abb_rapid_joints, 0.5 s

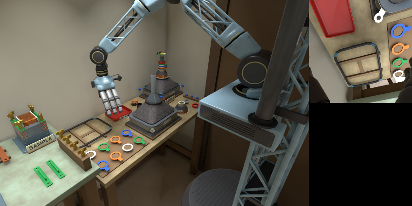R joints -11 48 31 94 -29 48 -114, 657 384 123, -4 0 -100, -98 22 4, 152, tips 0 -120 156, 30 118 160, 0 118 160, -30 118 160. Torso joints 478. Camera -208 834 646, 64 -60 -48, -69 -73 -1
MoveAbsJ [-11.1,48.4,30.9,93.7,-29.0,48.4,-113.7], vmax, fine, tool0;
g_MoveTo 152.3;
Set_thumb [0.0,-119.6,155.7];
Set_index [30.3,118.1,160.3];
Set_middle [0.0,118.1,160.3];
Set_ring [-30.3,118.1,160.3];
Set_torso [478.3];

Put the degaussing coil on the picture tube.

MoveAbsJ [-15.8,59.5,31.9,84.1,-35.6,49.0,-125.3], vmax, fine, tool0;
Set_thumb [0.0,-119.5,155.8];
Set_index [30.3,118.0,159.7];
Set_middle [0.0,118.0,159.7];
Set_ring [-30.3,118.0,159.7];
